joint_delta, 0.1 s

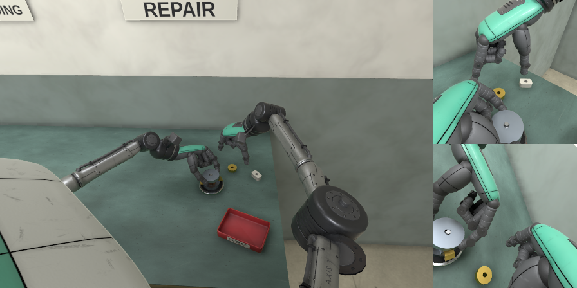R joints 83 26 -70 46 95 -62 -44, 685 -154 77, 1 0 -100, 57 82 0, 62, tips 15 -7 124, 15 98 126, 7 43 75, -10 40 66, -21 39 59. L joints 73 13 -70 54 100 -47 4, 610 -91 57, -33 -54 -77, -85 52 0, 29, tips 15 -16 124, 15 -75 125, 6 -45 62, -10 -43 56, -22 -42 51. Torso joints 240. Base. Camera 41 -168 687, 75 8 -66, 8 -100 -2

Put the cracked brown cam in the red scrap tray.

R492523496532521512556483t499512501i500492499m500500500r500500500l500500500 L517513501522497487524485t501483497i503517496m500500500r500500500l500500500 B500500500
